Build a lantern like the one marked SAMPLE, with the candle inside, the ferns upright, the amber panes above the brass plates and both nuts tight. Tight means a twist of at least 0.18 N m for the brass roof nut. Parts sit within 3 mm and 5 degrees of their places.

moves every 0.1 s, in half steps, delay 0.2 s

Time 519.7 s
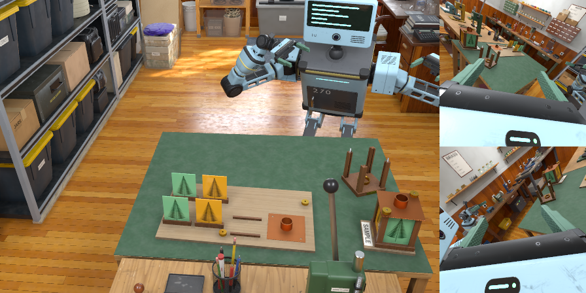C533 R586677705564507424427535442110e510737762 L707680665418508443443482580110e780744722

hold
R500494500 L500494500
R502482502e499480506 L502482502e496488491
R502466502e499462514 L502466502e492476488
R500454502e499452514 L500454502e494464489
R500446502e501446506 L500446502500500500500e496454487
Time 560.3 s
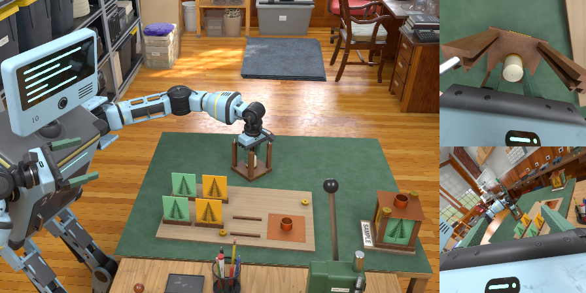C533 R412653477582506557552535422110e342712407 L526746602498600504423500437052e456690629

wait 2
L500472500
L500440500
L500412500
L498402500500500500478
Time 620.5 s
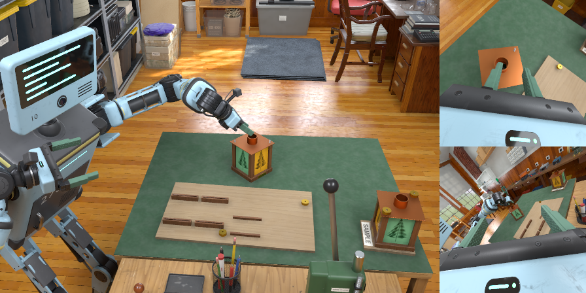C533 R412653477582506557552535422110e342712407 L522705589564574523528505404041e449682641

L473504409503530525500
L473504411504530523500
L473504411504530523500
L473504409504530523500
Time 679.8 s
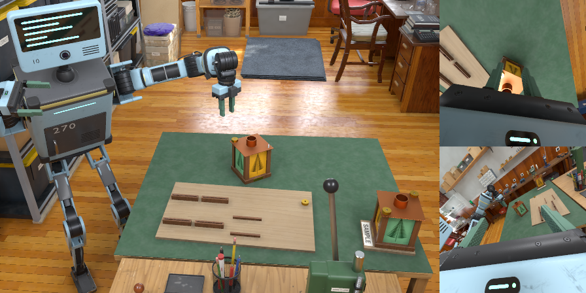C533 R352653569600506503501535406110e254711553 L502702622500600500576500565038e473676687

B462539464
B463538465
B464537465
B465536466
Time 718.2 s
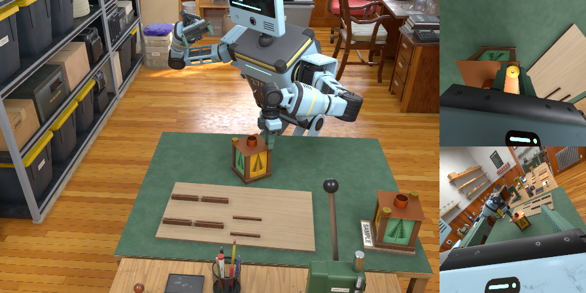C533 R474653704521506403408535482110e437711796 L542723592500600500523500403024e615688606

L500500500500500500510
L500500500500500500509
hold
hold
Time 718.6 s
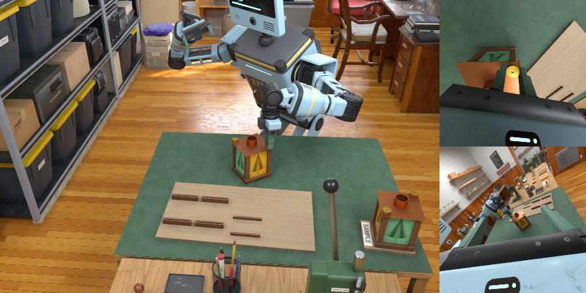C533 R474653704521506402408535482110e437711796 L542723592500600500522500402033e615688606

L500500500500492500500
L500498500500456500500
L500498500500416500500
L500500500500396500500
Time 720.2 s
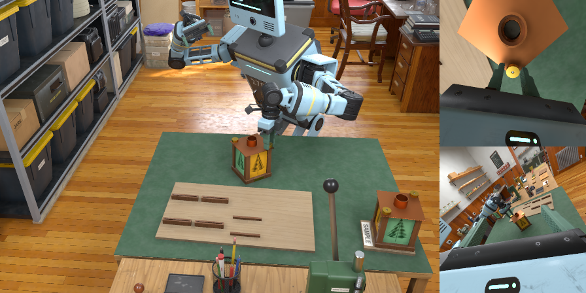C533 R474653704521506402408535482110e437711796 L542723592500600500537500593033e615686606

L500496500500394502500
L500500500502394500500
L500500500502394500500
L500500500500394500500e502492502
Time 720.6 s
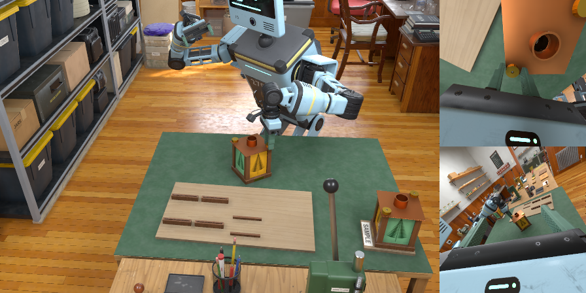C533 R474653704521506402408535482110e437711796 L542722592500600500459500591033e616686606

L500500500500396500500
L500500500500392500500
L500500500500392500500
L500500500500394500500
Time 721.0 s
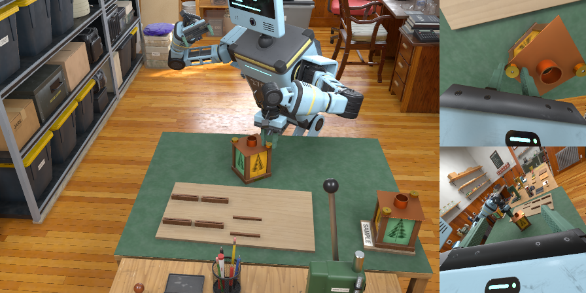C533 R474653704521506403408535482110e436711796 L542723592500600500406500534033e616685606

L500500500500394502500e500496500
L500500500500394502500
L500500500500394500500
L500502500502394500500e500492502
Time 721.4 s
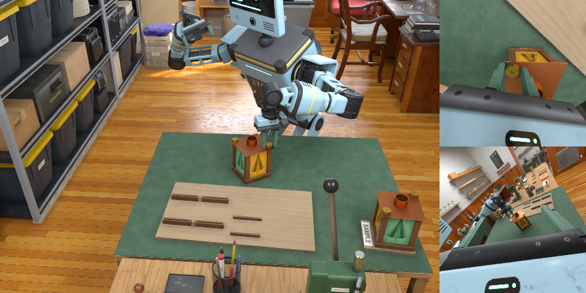C533 R474653704521506402408535482110e437711796 L542722592500600500410500455033e616685607

L500500500500394500500
L502498500500402500500
L500498500500408502500
L500502498500434500500e504488503
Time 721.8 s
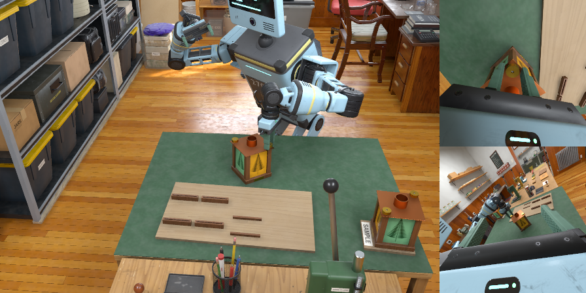C533 R474653704521506402408535482110e437711796 L542722592500600500468500405033e616684607

L500502500500472500500
hold
L500500500502500500467
hold
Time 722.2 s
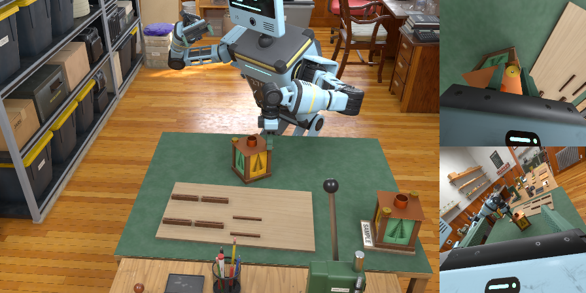C533 R474653704521506403408535482110e437711796 L542723592500600500497500400033e616682607

L500500500500500500500
hold
hold
hold
L500500500500544500500
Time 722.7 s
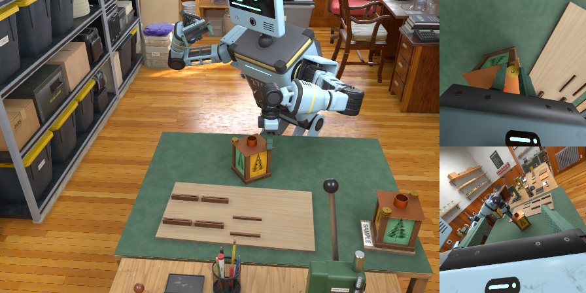C533 R474653704521506403408535482110e437711796 L542723592500600500497500400025e616682607

L500500500498590500500
L500500500498606500500
L500500500498606500500
L500500500498606500500e498500500
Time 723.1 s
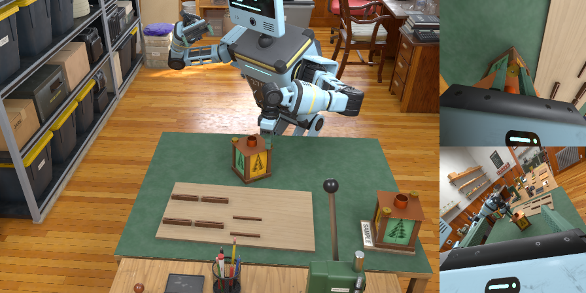C533 R474653704521506403408535482110e437711796 L542723592500600500447500415025e616683607

L500500500498604500500
L500500500500606500500
L500500500500606500500e498500500
L500500500498606500500
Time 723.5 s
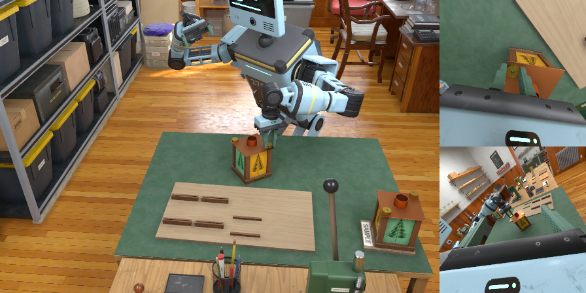C533 R474653704521506403408535482110e437711796 L543723592500600500402500479025e616684607

L498500500498608500500
L498500500500608498500
L498500500500602498500e496500499
L500500500498576500500
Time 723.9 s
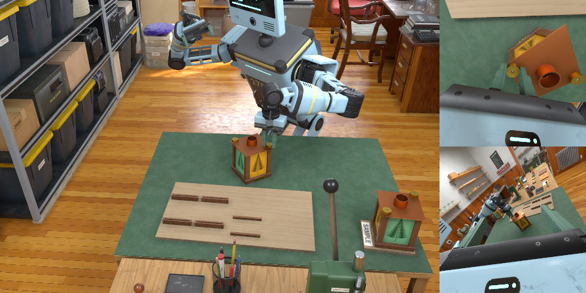C533 R474653704521506403408535482110e437711796 L543723592500600500417500556025e616685607

L500500500498550500500
L498500502500538500500
L498500502500534500500
L498500502500534500500
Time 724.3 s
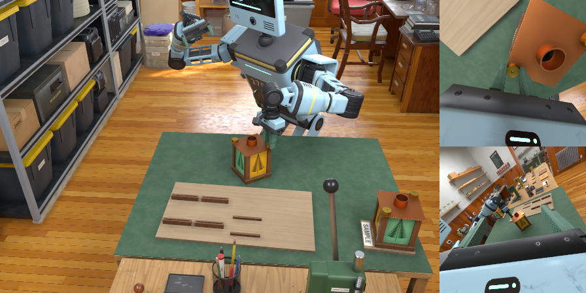C533 R474653704521506403408535482110e437711796 L543723592500600500450500587025e616685607

L498500502500540500500
L498500502500566500500e500494502
L498500502498592500500
L498500502498604500500
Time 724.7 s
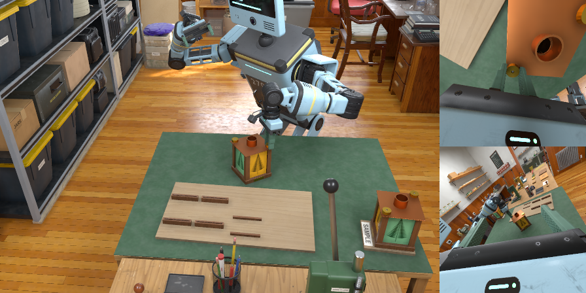C533 R474653704521506402408535482110e437711796 L543723592500600500484500599025e616685607

L498500502498606498500
L498502500500606500500
L498500502500608500500e500502500
L498500502500606500500
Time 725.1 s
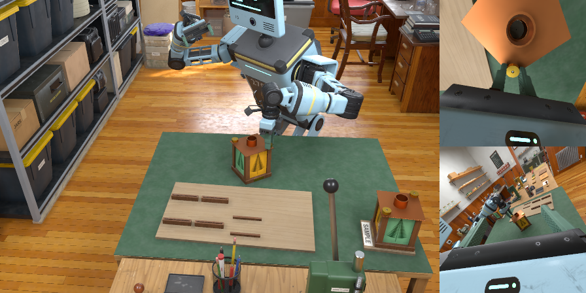C533 R474653704521506403408535482110e437711796 L543723592500600500559500581025e616686606

L500500502500604500500
L500500502500606500500e498500500
L500500502498606500500
L500500502498606500500
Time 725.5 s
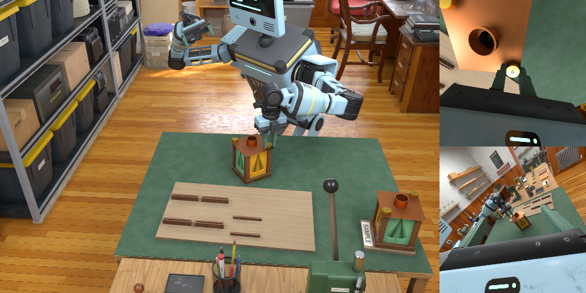C533 R474653704521506403408535482110e437711796 L543723592500600500599500514025e616686606

L500500502500608498500
L500500502500608498500e498500498
L500500502500606498500
L500500502500606498500
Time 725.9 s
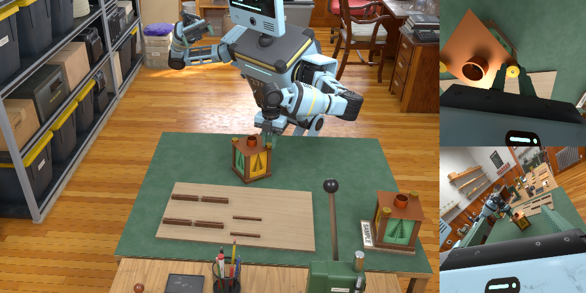C533 R474653704521506403408535482110e437711796 L542723592500600500579500438025e616687606

L500500500498600500500
L500500500498562500500
hold
L500500500500504500500
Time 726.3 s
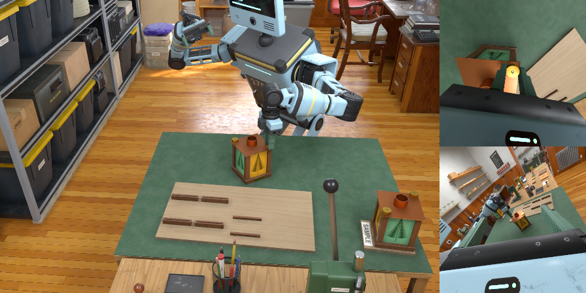C533 R474653704521506402408535482110e437711796 L542723592500600500524500403025e615688606

hold
hold
L500500500500500500510
L500500500500500500508
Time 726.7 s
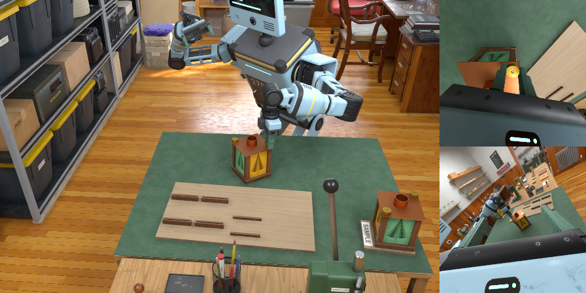C533 R474653704521506402408535482110e437711796 L542723592500600500522500402025e615688606

hold
hold
L500500500500492500500
L500500500500454500500
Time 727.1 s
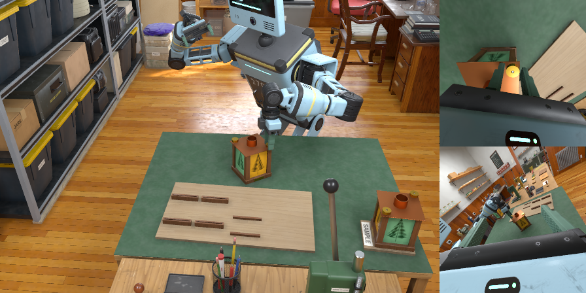C533 R474653704521506402408535482110e437711796 L542723592500600500522500402033e615688606

L500500500500412500500
L500500500500394500500e500494500
L500500500500390500500
L500500500500390500500
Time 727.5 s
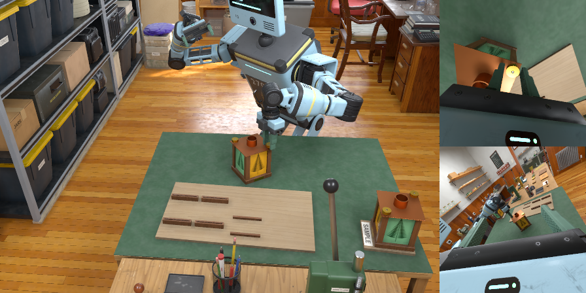C533 R474653704521506403408535482110e437711796 L542723592500600500569500428033e615687606

L500502500500390500500
Re498500500 L500500500500390502500e502494500
L500500500500390502500
L500498500502390502500
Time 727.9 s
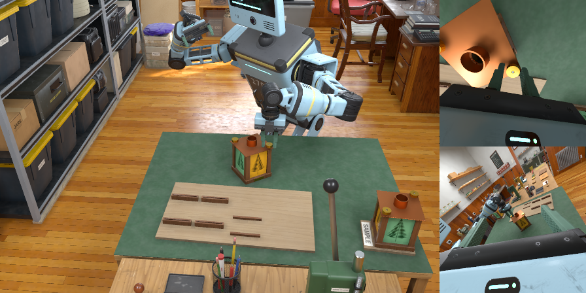C533 R474653704521506402408535482110e437711797 L542723592500600500600500502033e615687606

L500498500502392500500
Re500498500 L500500500500392500500e502494500
L500502500500390500500
L500500500500390502500
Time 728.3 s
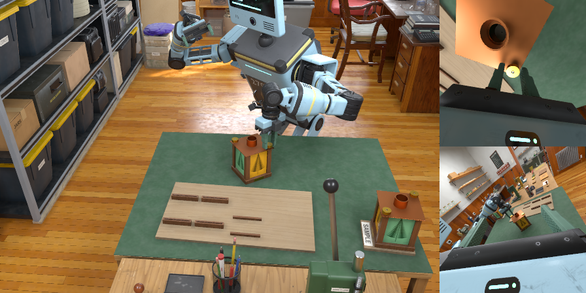C533 R474653704521506403408535482110e437711797 L542723592500600500566500575033e615686606

L500500500500390502500
L500500500500390500500e504494503
L500500500500390500500
L500498500500390500500
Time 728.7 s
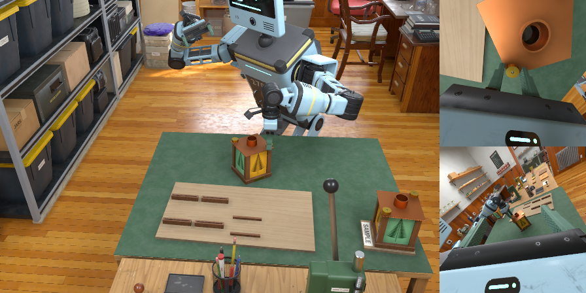C533 R474653704521506403408535482110e437711797 L543723592500600500489500599033e616686606

L500500500500390500500
L500500500500390502500e502492502
L500500500500390502500
L500500500502390500500
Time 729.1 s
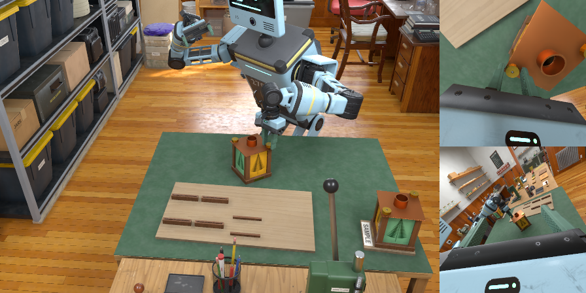C533 R474653704521506402408535482110e436711796 L542723592500600500419500559033e616685607

L500500500502392500500
L500500500500390500500
L500500500500390500500
L500500500500392500500e500494500
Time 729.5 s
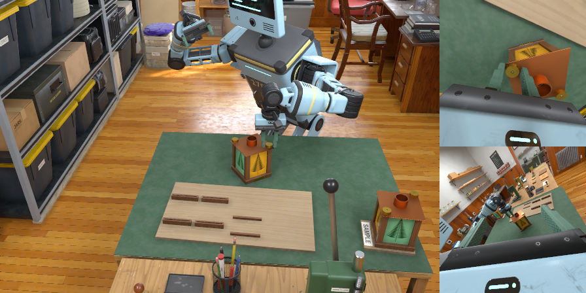C533 R474653704521506403408535482110e436711796 L542723592500600500402500481033e616685607

Re502502498 L500500500500398500500
L500500500500436500500
L500504500500478500500
hold
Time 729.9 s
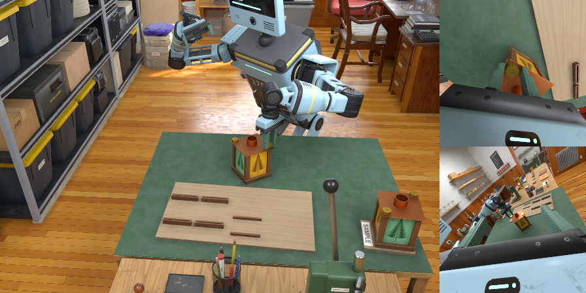C533 R474653704521506402408535482110e437711796 L543723592501600500436501423033e616685607

L500500500500500500467
hold
L500500500
hold
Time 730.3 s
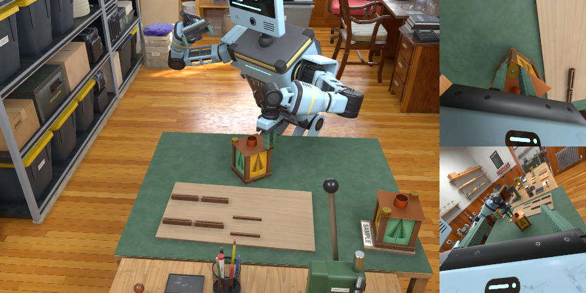C533 R474653704521506402408535482110e437711796 L542723592500600500437500422025e616685607

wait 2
L500500500500546500500
L500500500500592500500e500498500
L500500500500606500500
L500500500500608500500
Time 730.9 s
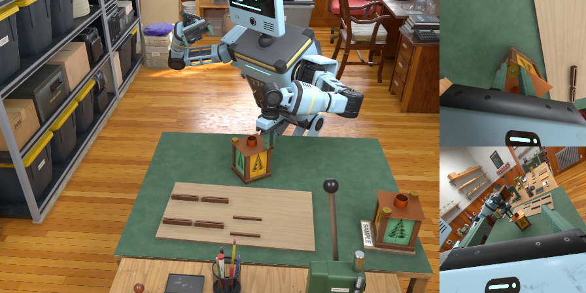C533 R474653704521506403408535482110e437711796 L542723592500600500421500439024e616685607

L500500500500608500500
L500500500498608500500e500498502
L500500500498608500500
L500500500498604498500
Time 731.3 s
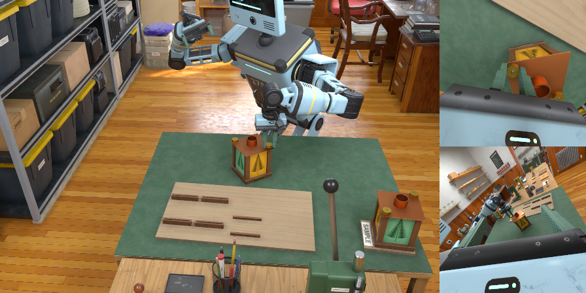C533 R474653704521506402408535482110e437711796 L543723592500600500401500515024e616685607

L498500500500580498500
L498500500500552500500
L498500500500540500500
L498500500500536500500
